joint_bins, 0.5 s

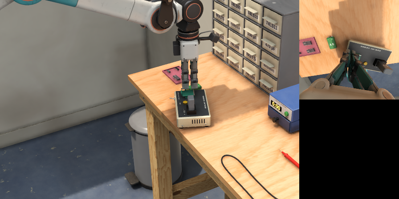R joints 91 67 116 0 90 23, 20 -832 76, 0 0 -100, -91 41 0, 2. Torso joints 184. Camera -1192 -189 869, 79 -32 -53, -42 -90 -7

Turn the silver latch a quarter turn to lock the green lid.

127 129 127 128 128 64 0 128
